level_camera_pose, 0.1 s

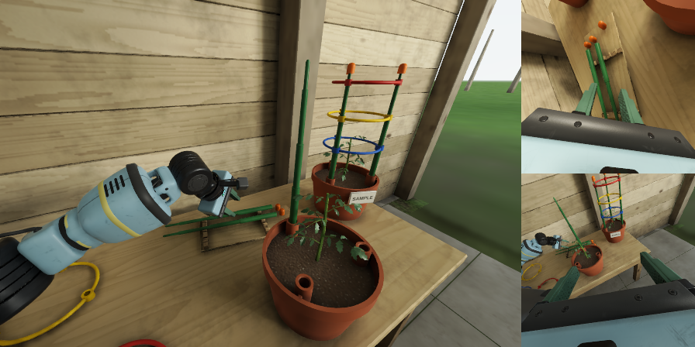R 401 -19 -56, -12 43 90, 99 -2 14, 110. L -81 338 465, 30 79 53, -24 60 -76, 40. Base. Head 6 26. Camera 1183, 0 44 90, 100 0 0
R600495236488543590599498514110 L480584366530579553476560424040 B500500500 E500500

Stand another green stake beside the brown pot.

L473593372536577552498557418040
